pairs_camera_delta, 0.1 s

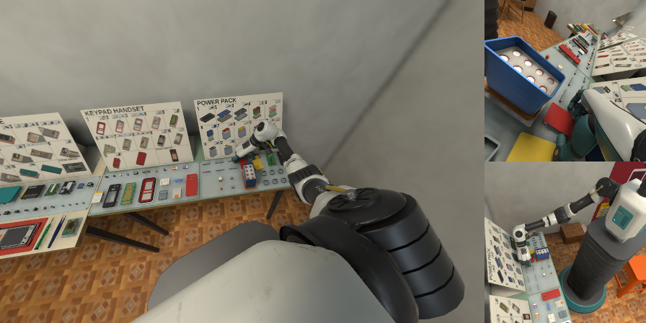R 8 3 850, 0 57 82, -98 18 -13, 32, tips 16 14 108, 16 79 109, 6 44 74, -10 40 66, -21 39 60. Base. Head -29 54. Camera 1506, 0 -57 -82

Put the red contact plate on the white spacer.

position x=+0 y=+3 z=+4 rotation rx=+0.1 ry=+0.0 rz=+0.0 grip=+1 thumb thumb_x=+0 thumb_y=+0 thumb_z=+1 index index_x=-1 index_y=+0 index_z=+1 middle middle_x=+0 middle_y=+0 middle_z=+0 ring ring_x=+0 ring_y=+0 ring_z=+0 little little_x=+0 little_y=+0 little_z=+0 | base forward=+0 left=+0 turn_left=+0.0 | head pan=+0.2 tilt=+0.0
